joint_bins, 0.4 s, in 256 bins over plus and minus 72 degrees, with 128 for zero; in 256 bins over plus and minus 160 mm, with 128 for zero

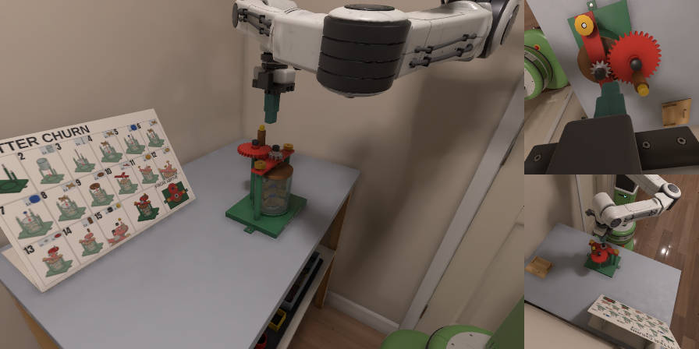R joints -77 81 85 115 -84 -99 -123, 694 131 286, 0 0 -100, 100 -7 0, 0. Torso joints 579. Base. Camera 359 724 472, 45 -76 -46, -84 -53 6

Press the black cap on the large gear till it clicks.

109 131 129 154 122 129 120 141 129 128 128 128
